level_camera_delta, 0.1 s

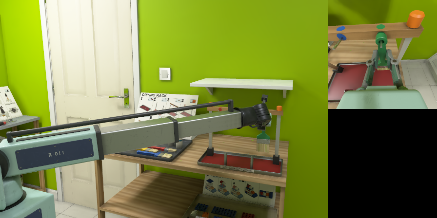R 457 328 1281, 37 38 85, 91 0 -40, 20. Base. Camera 1337, 0 19 98, 100 2 0

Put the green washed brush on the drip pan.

R500499500500500500518 B500500500
